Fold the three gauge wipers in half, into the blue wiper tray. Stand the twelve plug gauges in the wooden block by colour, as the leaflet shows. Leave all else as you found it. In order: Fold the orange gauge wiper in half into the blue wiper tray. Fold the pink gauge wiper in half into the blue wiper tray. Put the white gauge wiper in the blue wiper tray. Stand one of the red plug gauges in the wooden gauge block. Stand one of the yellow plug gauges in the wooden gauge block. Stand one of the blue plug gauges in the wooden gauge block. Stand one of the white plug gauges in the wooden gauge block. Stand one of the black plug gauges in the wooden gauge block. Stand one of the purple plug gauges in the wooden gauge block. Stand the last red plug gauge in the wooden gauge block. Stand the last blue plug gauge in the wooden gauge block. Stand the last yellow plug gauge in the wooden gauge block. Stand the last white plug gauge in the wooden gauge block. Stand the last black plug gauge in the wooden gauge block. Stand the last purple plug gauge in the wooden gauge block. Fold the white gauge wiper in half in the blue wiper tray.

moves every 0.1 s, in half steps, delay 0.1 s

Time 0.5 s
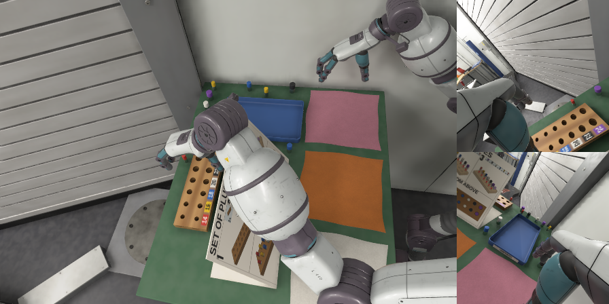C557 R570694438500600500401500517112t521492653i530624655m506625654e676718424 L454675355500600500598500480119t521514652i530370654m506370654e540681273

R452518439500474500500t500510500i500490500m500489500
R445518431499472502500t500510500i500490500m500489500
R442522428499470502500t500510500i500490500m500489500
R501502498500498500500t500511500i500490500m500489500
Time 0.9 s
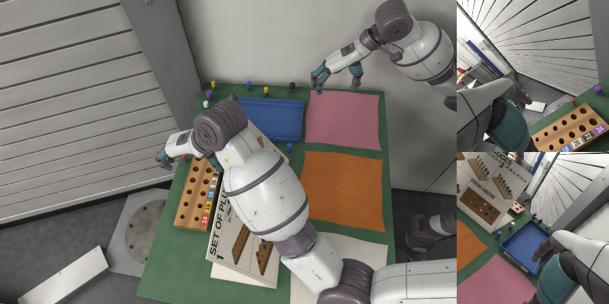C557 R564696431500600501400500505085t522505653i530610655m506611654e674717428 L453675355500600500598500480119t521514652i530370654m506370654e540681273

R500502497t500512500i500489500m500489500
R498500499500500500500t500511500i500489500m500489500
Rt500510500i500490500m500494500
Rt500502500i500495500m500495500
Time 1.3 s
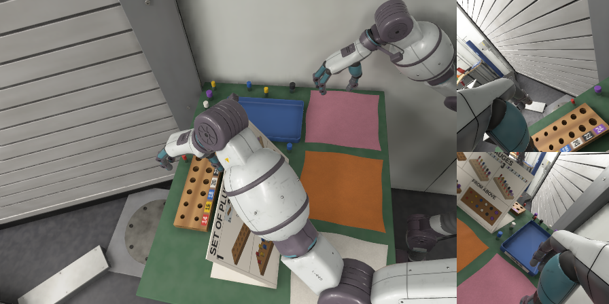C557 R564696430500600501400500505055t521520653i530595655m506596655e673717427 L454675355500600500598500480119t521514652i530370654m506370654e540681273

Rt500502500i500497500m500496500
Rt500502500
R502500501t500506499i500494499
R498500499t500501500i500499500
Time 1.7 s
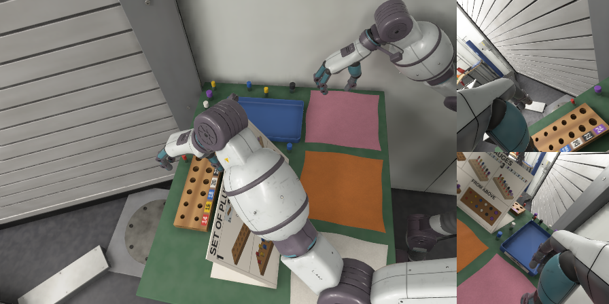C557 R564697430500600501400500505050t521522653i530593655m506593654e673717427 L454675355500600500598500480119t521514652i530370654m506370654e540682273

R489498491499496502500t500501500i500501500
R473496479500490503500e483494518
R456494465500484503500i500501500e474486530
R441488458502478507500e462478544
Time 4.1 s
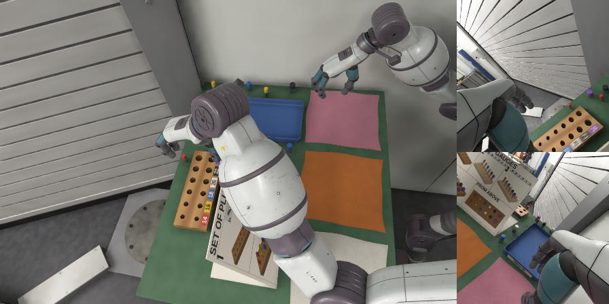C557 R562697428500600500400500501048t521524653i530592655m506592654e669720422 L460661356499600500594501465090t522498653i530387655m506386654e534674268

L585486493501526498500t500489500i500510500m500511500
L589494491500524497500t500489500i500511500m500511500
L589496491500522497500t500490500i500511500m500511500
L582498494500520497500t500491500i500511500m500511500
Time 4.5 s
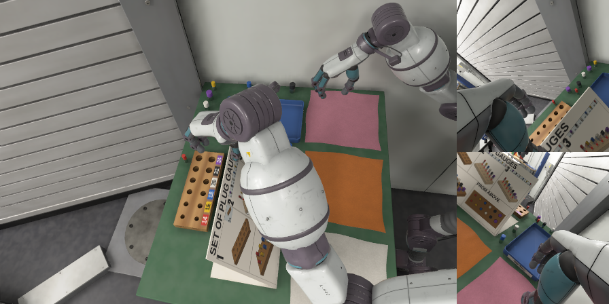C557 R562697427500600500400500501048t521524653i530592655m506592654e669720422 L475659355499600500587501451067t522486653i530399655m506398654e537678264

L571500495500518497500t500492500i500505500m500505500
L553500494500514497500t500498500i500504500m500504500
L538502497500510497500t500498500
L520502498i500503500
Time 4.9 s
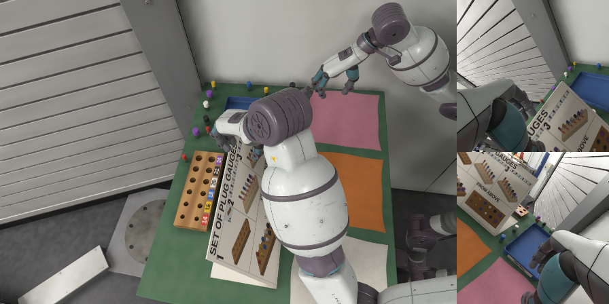C557 R562697427500600500400500501048t521524653i530592655m506592654e669720422 L489658354499600500580501441051t522479653i530407655m506407654e540682261

Lt500491499i500507499m500504499
Lt500498500i500500499m500501500
Li500498500m500499500
hold
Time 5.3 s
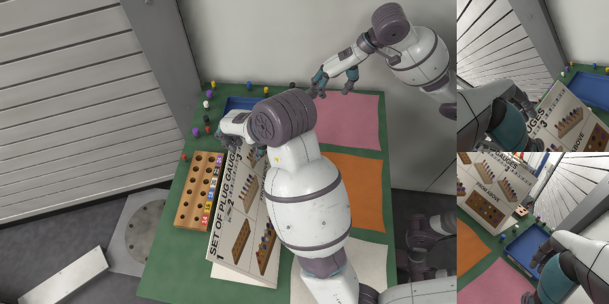C557 R562697427500600500400500501048t521524653i530592655m506592654e669720422 L490659354500600500580500440044t522474653i530411654m506409654e541683261

L499500502500502500500m500499500
L498500503 B499500501
L496500505 B498500501
L495500506 B496500502
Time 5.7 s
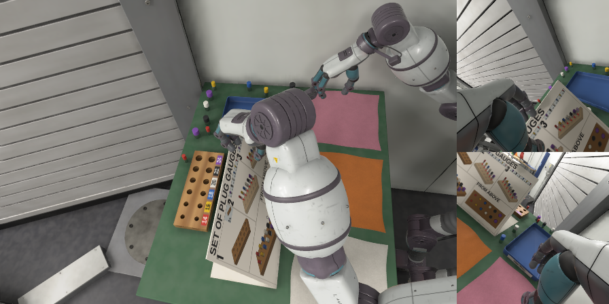C557 R562697427500600500400500501048t521524653i530592655m506592654e669720422 L490659354500600500580500439047t522476653i530408655m506408654e541682261

L494500508 B495501502
L491500508 B495501502
L490498510500502500500 B494501503
L487500513 B493500504
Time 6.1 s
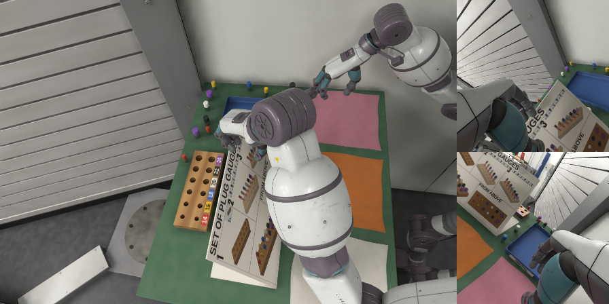C557 R563697426500600500400500501048t521524653i530592655m506592654e670720422 L490659354500600500580500440047t522476653i530408655m506408654e542682261

L486500514 B492500504
L488498516 B491501504
L486498517500502500500 B490501504
L483500518 B490501505
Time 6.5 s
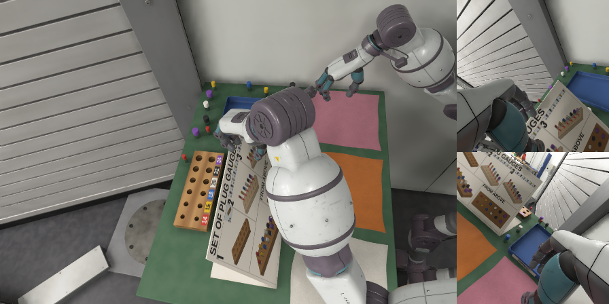C557 R565697424500600500400500500048t521524653i530592655m506592654e672720421 L490659354500600500580500440048t522476653i530408655m506408654e545680261

L481500518502502501500 B489501505
L478500521502502501500 B488501506
L478500521500504500500 B487501506
L478498524 B487501507
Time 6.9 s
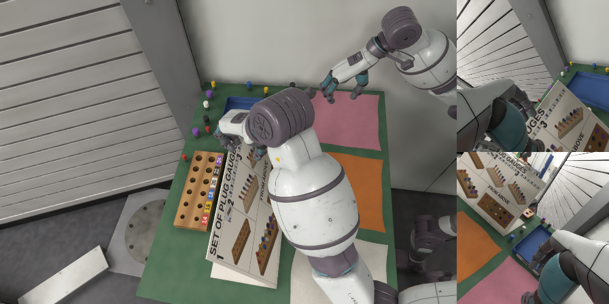C557 R568697421500600500400500498048t521524653i530592655m506592654e675720420 L489659354501600500580500440048t522476653i530408655m506408654e548679261

L477500525500502503500 B486501507
L476502527500502503500 B485501507
L474500526500504500500 B485501507
L476498527 B484502507
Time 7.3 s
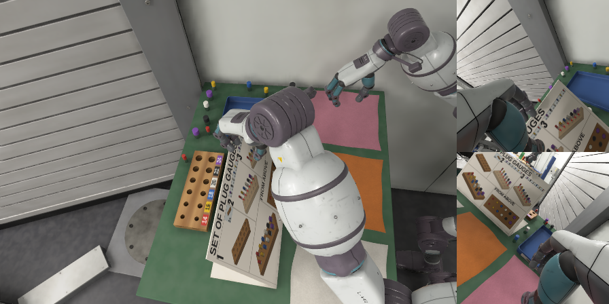C557 R572697417500600500400500496048t521524653i530592655m506592654e679720419 L489659354500600499580500440048t522476653i530408655m506408654e553676261

L473500527502502501500 B484502508
L472500529502502501500 B483501508
L470498528502504501500 B483501508
L472500532 B483501508
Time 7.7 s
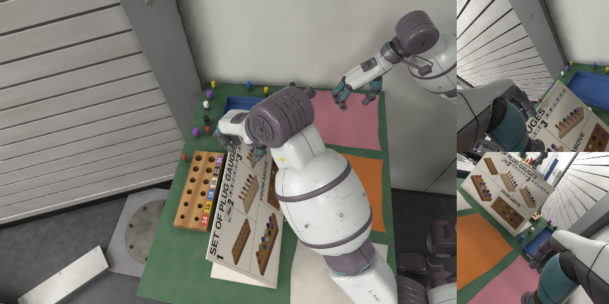C557 R576697413500600500400500494048t521524653i530592655m506592654e683720417 L489659354501600500580499440048t522476653i530408655m506408654e559673262

L472502532499504502500 B483502509
L471500530 B482502509
L471498530502504501500 B482502509
L471500530 B482501508
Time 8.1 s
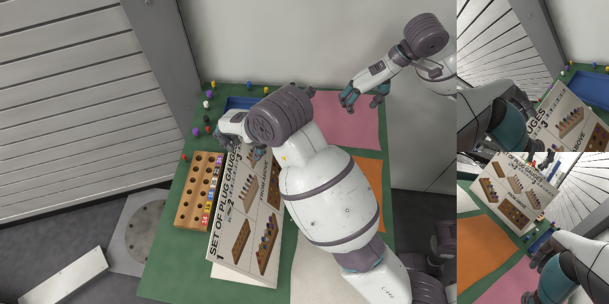C557 R580697409500600500400500491048t521524653i530592655m506592654e687720416 L489659354501600499580499440048t522476653i530408655m506408654e565669263

L469498532502504501500 B482501509
L470500535 B482501509
L469502532 B482501509
L469500529500504503500 B482502508
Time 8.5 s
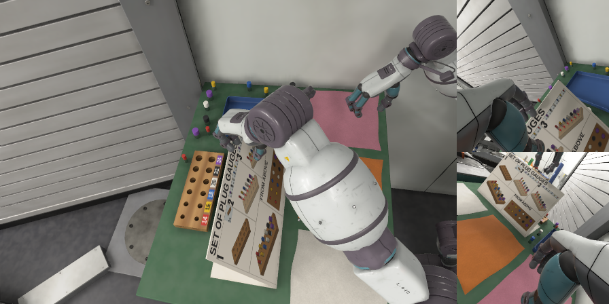C557 R586697405500600500401500488048t521524653i530592655m506592654e693720414 L489659354501600500580499440048t522476653i530408655m506408654e573663265

L471498530 B482502508
L472498529502504501500 B482502508
L471498530 B482501509
L471502530500502500500 B483501509
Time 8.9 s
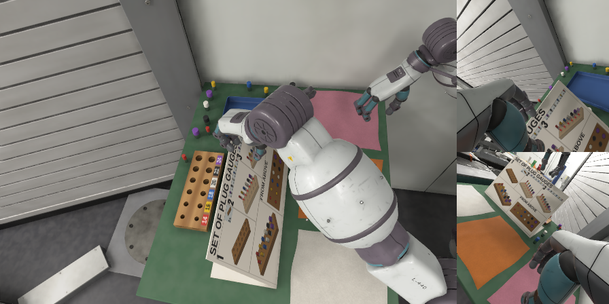C557 R591697401500600500401500486048t521524653i530592655m506592654e698720412 L489659354501600500580500440048t522476653i530408655m506408654e580658267

L472500529499502502500 B483501508
L472500529500504503500 B484501507
L474502526 B484501507
L474498526502502501500 B485502508
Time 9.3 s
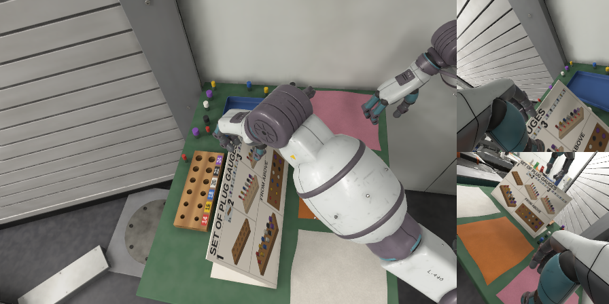C557 R595697398500600500401500484048t521524653i530592655m506592654e701720412 L489659354500600499580499440048t522476653i530408655m506408654e584654269

L474498526502502501500 B485502508
L476500524502504501500 B486501507
L477500523 B486501506
L478500524499502502500 B487501506
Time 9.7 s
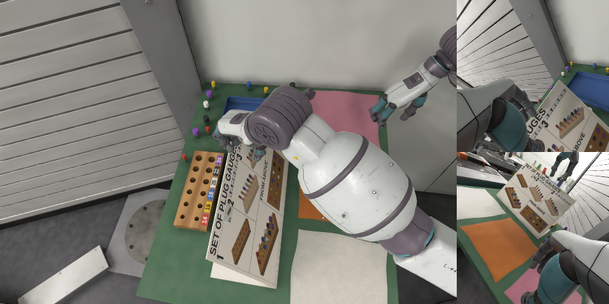C557 R600697394500600500402500482048t521524653i530592655m506592654e705720411 L489659353501600500580500440048t522476653i530408655m506408654e590648271

L480498522499502502500 B487501506
L481498521 B488501506
L481502518502502501500 B489501505
L483500518 B490501505
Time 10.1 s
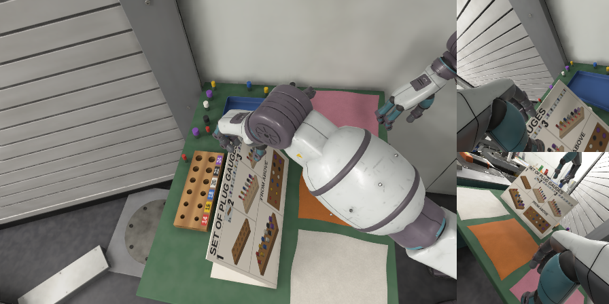C557 R603697392500600500402500480048t521524653i530592655m506592654e709720410 L490659353500600499580499440048t522476653i530408655m506408654e595642274

L483502515 B491501504
L484500513500502500500 B492501504
L487498513 B493500503
L490500510 B494500503
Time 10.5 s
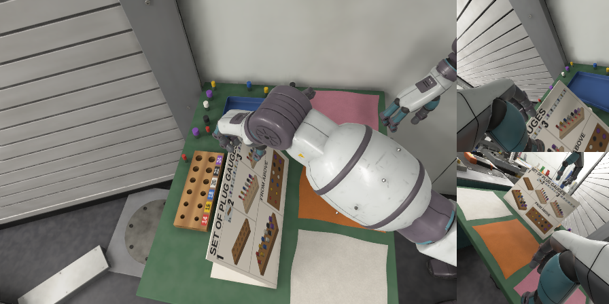C557 R606697390500600500402500479048t521524653i530592655m506592654e712720409 L489659353501600500580499440048t522476653i530408655m506408654e600636277

L490500510 B494500503
L491498508 B495501503
L495500506 B496501502
L498502503499502502500
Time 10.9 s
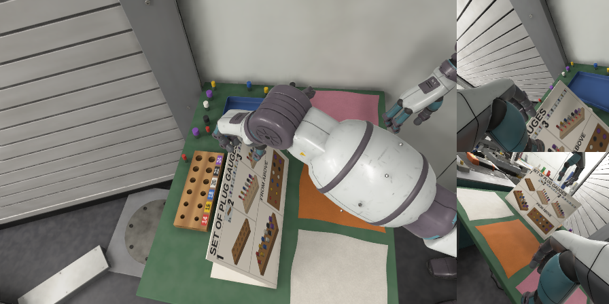C557 R607697389500600500402500478048t521524653i530592655m506592654e713720409 L489658353501600500580500440048t522476653i530408655m506408654e602633279

L496502502 B498500501
hold
hold
L500498500
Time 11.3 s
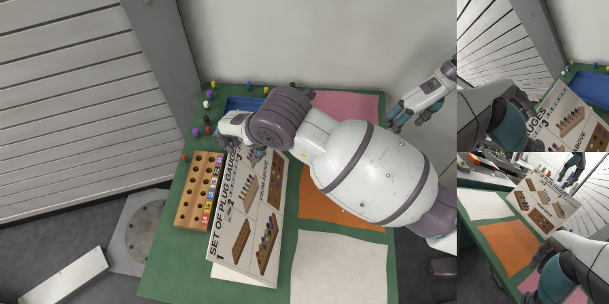C557 R608697389500600500402500478048t521524653i530592655m506592654e713720409 L489659353500600499580500440048t522476653i530408655m506408654e603632279

hold
hold
hold
L500502500
R500504500 L500506500
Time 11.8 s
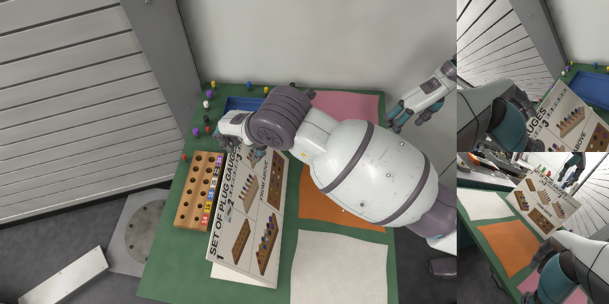C557 R608697389500600500402500478048t521524653i530592655m506592654e713720409 L489659353500600499580500440048t522476653i530408655m506408654e603632279

Re513490493 L500506500e508484506
Re523480487 L500504500e514466511
R500498500500500500500e528470484 Le522448517
R506506499e532472482 Le525448523
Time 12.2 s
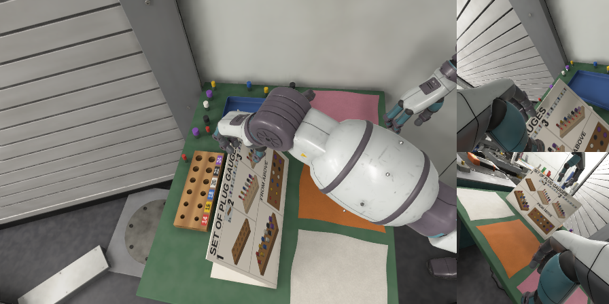C557 R607697389500600500402500478048t521524653i530592655m506592654e715718408 L489659353500600499580500440048t522476653i530408655m506408654e604629280

Re529472482 L502506501e526440526
R500500500e522476485 L498500499e525432530
R500498500e516480490 L498498499e522436530
R500498500e511488493 L500498500e515456522
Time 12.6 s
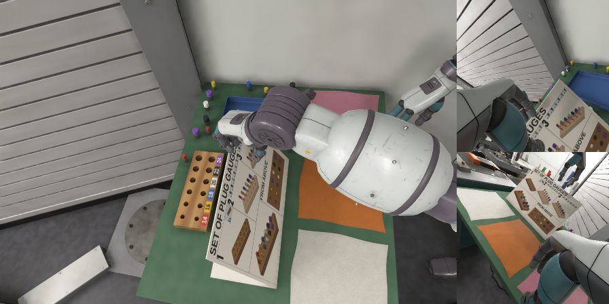C557 R608697389500600500402500478048t521524653i530592655m506592654e721712405 L489659353500600499580500440048t522476653i530408655m506408654e609616286

R500500500 Le505482509
hold
L497498500
hold
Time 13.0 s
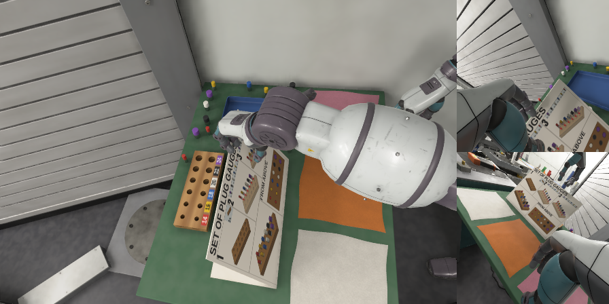C557 R608698389501600500402501478048t521524653i530592655m506592654e722710404 L490660353500600499580499440048t522476653i530408655m506408654e611610289

hold
R484502498502498501500 L515498497500502500500
R464508494502494501500 L531500494499506502500e493576435
R439512490502490501500 L548510485499510502500e491590406
